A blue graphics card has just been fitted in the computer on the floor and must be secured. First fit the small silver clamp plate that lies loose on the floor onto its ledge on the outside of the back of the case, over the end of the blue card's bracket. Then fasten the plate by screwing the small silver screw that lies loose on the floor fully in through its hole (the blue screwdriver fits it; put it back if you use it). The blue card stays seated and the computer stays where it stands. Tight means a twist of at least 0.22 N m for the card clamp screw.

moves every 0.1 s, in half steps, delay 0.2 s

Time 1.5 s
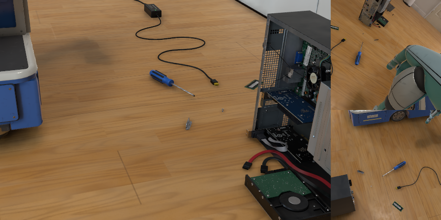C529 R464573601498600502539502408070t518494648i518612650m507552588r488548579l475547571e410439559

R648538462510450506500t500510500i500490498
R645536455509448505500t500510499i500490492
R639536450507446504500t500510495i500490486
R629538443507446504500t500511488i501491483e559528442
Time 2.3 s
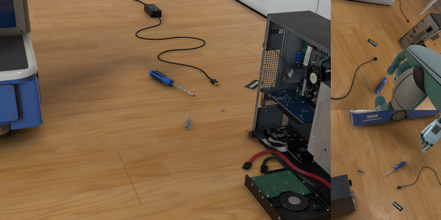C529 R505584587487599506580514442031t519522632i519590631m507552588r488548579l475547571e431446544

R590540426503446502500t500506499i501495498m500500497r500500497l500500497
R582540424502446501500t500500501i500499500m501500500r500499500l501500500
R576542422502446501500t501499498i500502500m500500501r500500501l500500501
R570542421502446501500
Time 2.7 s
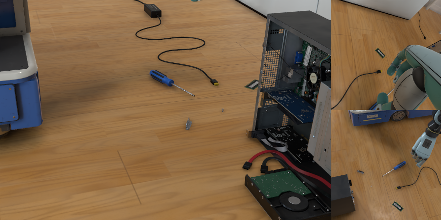C529 R519591577483599503593517467025t519526630i520585628m507552587r488548577l475547569e440450536

R565544418502446501500
R549536432502456501500
R531522453
R515510479501486498500
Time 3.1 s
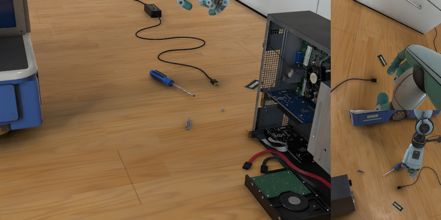C529 R530597565482598498598518494029t520523628i520588629m507552589r488548579l474547571e449452527

hold
hold
hold
R500502496500498500500
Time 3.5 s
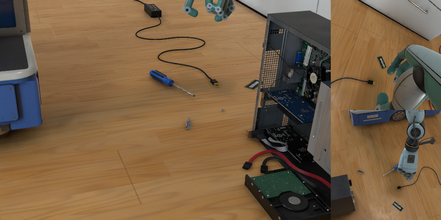C529 R531598562482598498598518500029t520523628i519588629m507552589r488548579l474547571e450453525

R509512475500484500500
R519526450500470500500
R525538429502458501500
R529542419502452501500
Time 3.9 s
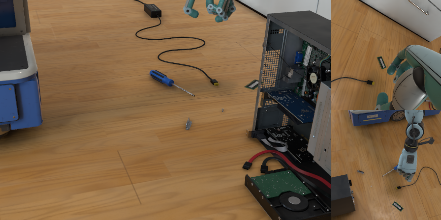C529 R532600559482598496598518506029t520523628i520588629m507552589r488548579l474547571e452454523

R522546415502450501500
R519546413503450499500
R511548413503450499500
R505548412506450499500
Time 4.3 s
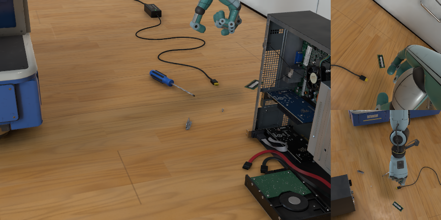C529 R536606548483598492594519528029t520523628i520588629m507552589r488548579l474547571e460454518

R500548413506448499500
R494546414506452499500
R494534437506464499500
R495520462
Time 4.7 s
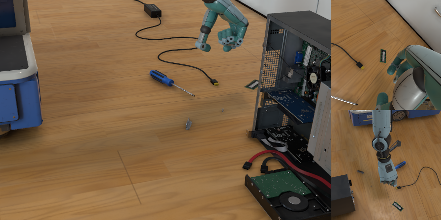C529 R537614533486599490581517556029t520523628i520588629m507552589r488548579l474547571e474456506

hold
hold
hold
hold
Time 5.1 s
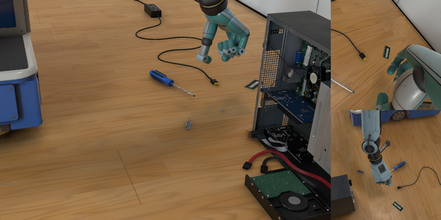C529 R537617528488599490576516563029t520523628i520588629m507552589r488548579l474547571e476458501

R492514474503486499500
R484528450504470498500
R475540426507458497500
R470544418509454496500
R465544415512452496500
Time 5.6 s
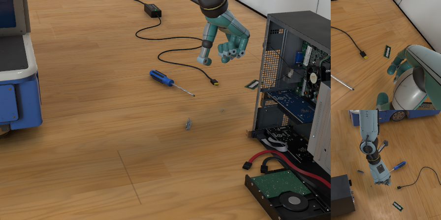C529 R536619524489599490571515569029t520523628i520588629m507552589r488548579l474547571e477461496

R458546415513452494500
R453544417515452495500
R447542418516454493500
R444538419516454493500
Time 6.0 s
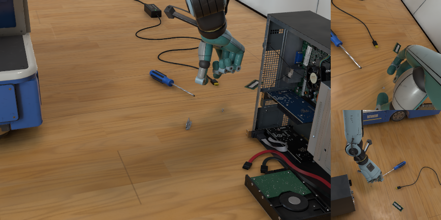C529 R531626512494600494551508586029t520523628i520588629m507552589r488548579l474547571e477469482

R442538422516458493500
R457528443513468494500
hold
R490506486
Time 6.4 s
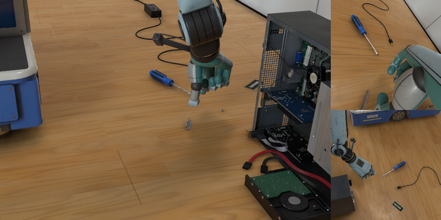C529 R523632500499600501529499596029t520523628i520588629m507552589r488548579l474547571e475476470

hold
hold
hold
R499518497
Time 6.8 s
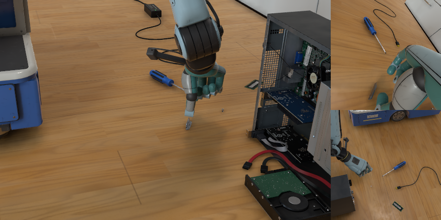C529 R521633497499600504524496597029t520523628i520588629m507552589r488548579l474547571e474478468

R500538496
R499552494500502500500
R499554494500502500500
R500546496
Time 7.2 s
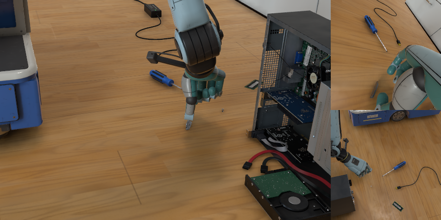C529 R521638497499600504524497597029t520523628i520588629m507552589r488548579l474547571e472483467

R500538496
R499526497
hold
hold
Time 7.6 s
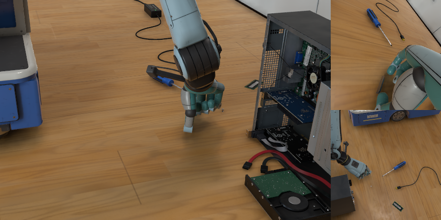C529 R521644496499600504525497597029t520523628i520588629m507552589r488548579l474547571e469491467

hold
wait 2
R500502500
R500504500
R500506500
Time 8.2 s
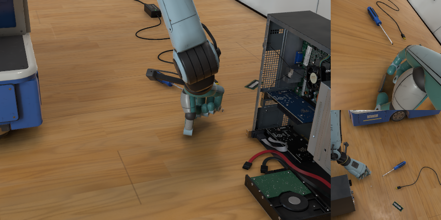C529 R521645496499600504525497597029t520523628i520588629m507552589r488548579l474547571e469492467

R500508500
R500508500
R500508500
R500500500
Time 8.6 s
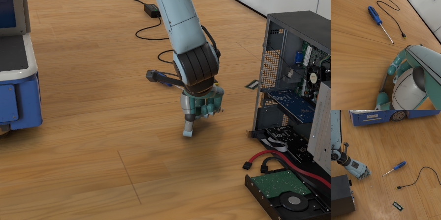C529 R521646496499600504525497597029t520523628i520588629m507552589r488548579l474547571e468493467

Rt499500500
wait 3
Rt500500501
hold
hold
R500502500
Rt499499500
hold
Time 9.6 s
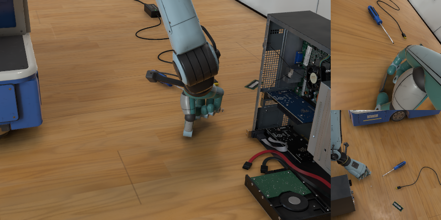C529 R521646496499600504525497597029t519523628i520588629m507552589r488548579l474547571e468493467

hold
Rt500503500i500497500
Rt500504500i500495500
hold
Rt501504500i501495500
Rt501504500i501495500
Ri501495500
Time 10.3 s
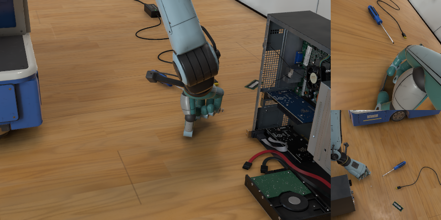C529 R521646496499600504525497597024t519526628i520583629m507552589r488548579l474547571e468493467

Rt500500499i500498499m500500499r500500499
Rt500503499i500496498m500500497r500500497l501500497
R500504500m500500496r500500496
Rt500504499m500500496l501501497
Ri501495498m500500496r500500497l501501497
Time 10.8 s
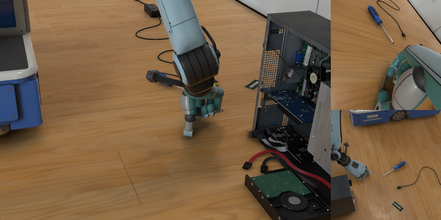C529 R521646496499600504525497597022t520527628i520582630m507552587r488548577l475547569e468493467

Rm500500496r500500497l501501497
hold
Rm500500496r500501497l500500497
hold
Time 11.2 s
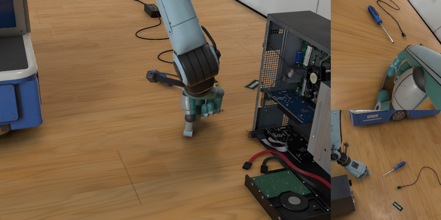C529 R521646496499600504525497597022t520528628i520583630m507552581r488548573l475548566e468493467

R500498500
R499492502m500501498r499501498l500501498
R499486502
R499480502
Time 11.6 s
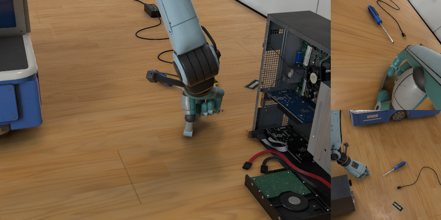C529 R521646496499600504525497597022t520528628i520583630m507552578r488549570l475548563e468493467

R500480500r500501499
hold
hold
hold
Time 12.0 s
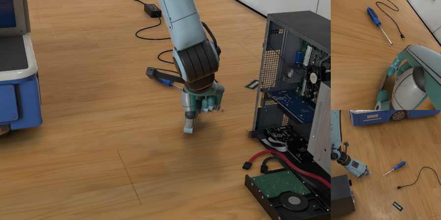C529 R520643496499600504525497597022t520528628i520583630m507553577r488550569l474549562e470490467

hold
hold
R509488508498492487500
R518476516497484475500
R526464523495478462500
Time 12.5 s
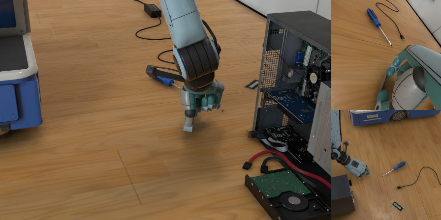C529 R521643496500600504524496597022t520528628i520583630m507553577r488550568l474549562e470489467

R527460524493476458500
R529456522491474457500
R530456521491474457500
R531454519490474456500
